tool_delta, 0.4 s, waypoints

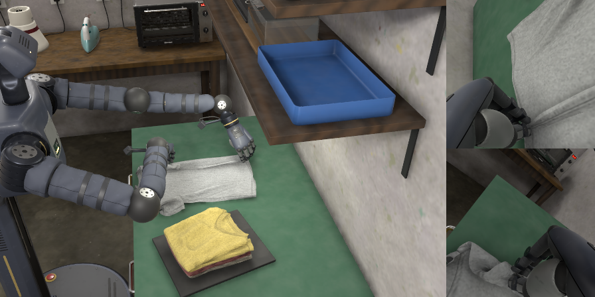R -254 1025 1412, -1 98 21, -5 -21 98, 2, tips 15 35 125, 19 52 126, 4 51 126, -12 47 122, -28 49 109. L 54 1030 1449, 23 95 19, -42 -8 91, 0, tips 14 -40 125, 20 -53 126, 4 -47 125, -13 -47 122, -28 -49 109. Base. Camera 1856, -1 56 83, 100 2 0

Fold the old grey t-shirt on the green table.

R500499500506499500503t500498499i502510500m500511500r500515500l499513501 L501500501503500498501t501506498i502491500m501491498r500488500l499485501 B500500500
